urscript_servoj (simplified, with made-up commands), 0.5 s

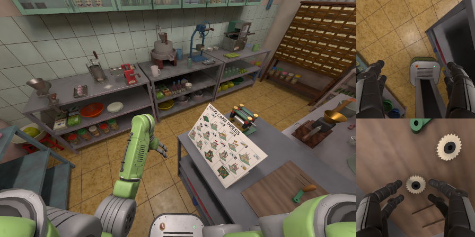R joints 86 -31 82 60 57 -144 63, 103 -562 51, 0 0 -100, -4 -100 0, 55, tips 18 -35 147, 18 35 147, -18 35 147, -18 -35 147. L joints -8 -35 92 57 117 151 -145, 434 148 88, 0 0 -100, 0 -100 0, 126, tips 18 74 147, 18 -74 147, -18 -74 147, -18 74 147. Torso joints 683. Base. Camera 112 0 711, 69 1 -72, 1 -100 0
right: servoj([1.5084, -0.5425, 1.4311, 1.0471, 0.9928, -2.5142, 1.0987])
right: rq_move(145)
right: set_thumb([0.018, -0.035, 0.147])
right: set_index([0.018, 0.035, 0.147])
right: set_middle([-0.018, 0.035, 0.147])
right: set_ring([-0.018, -0.035, 0.147])
left: servoj([-0.1368, -0.6110, 1.5973, 1.0022, 2.0469, 2.6375, -2.5289])
left: rq_move(0)
left: set_thumb([0.018, 0.074, 0.147])
left: set_index([0.018, -0.074, 0.147])
left: set_middle([-0.018, -0.074, 0.147])
left: set_ring([-0.018, 0.074, 0.147])
set_torso([0.683])
set_base([0.000, 0.000, 0.0000])

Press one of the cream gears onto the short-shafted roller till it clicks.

right: servoj([1.5142, -0.5157, 1.3245, 1.0762, 0.9243, -2.4132, 1.0217])
right: set_thumb([0.018, -0.036, 0.146])
right: set_ring([-0.018, -0.034, 0.146])
set_base([0.000, 0.000, -0.0002])
